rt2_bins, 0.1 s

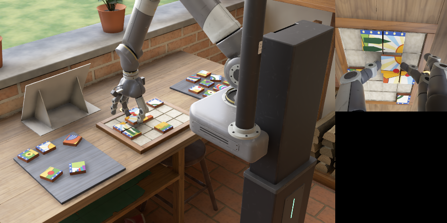R 535 96 56, 0 0 -100, 100 4 0, 50, tips 0 -38 176, 30 94 176, 0 35 178, -30 95 176. Base. Camera -649 971 906, 65 -58 -49, -67 -74 -2

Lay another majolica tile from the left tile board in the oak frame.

0 128 128 127 128 128 128 196 128 128 128 128 128 128 128 128 128 128 128 128 128 128 128
